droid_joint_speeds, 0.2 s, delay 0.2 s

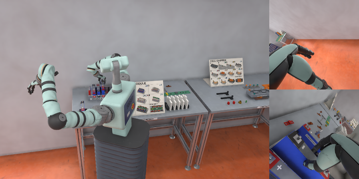R joints 94 81 -121 81 -116 113 -57, 375 -547 145, -2 -1 -100, -87 -49 2, 12, tips 15 22 104, 15 55 106, 6 38 53. L joints 111 92 -57 107 140 -120 85, 399 298 527, 1 0 -100, -100 0 -1, 81, tips 13 10 103, 18 -89 104, 3 -90 105. Torso joints 316. Base. Camera -461 1245 1287, 23 -82 -52, -95 -30 4

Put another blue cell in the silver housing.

[-0.04, -0.01, 0.01, -0.04, 0.01, -0.04, -0.01, 1.00, 0.000, 0.000, 0.000, 0.000, 0.000, 0.000, 0.000, 0.000, 0.000, 0.00, 0.01, 0.00, 0.01, 0.00, 0.00, 0.00, 0.00, 0.000, 0.000, 0.000, 0.000, 0.000, 0.000, 0.000, 0.000, 0.000, 0.000, 0.000, 0.000, 0.00]
